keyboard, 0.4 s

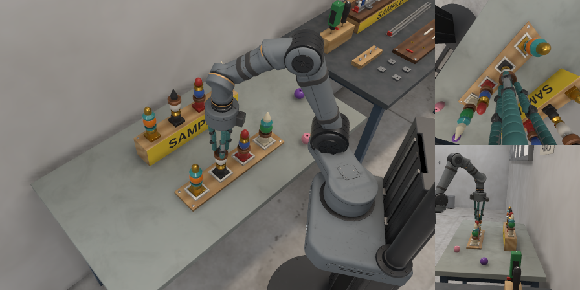R 10 1030 862, -1 100 -1, -79 -1 -61, 32. Base. Camera 2027, 0 76 65, 100 0 0

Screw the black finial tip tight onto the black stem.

> e38 x12
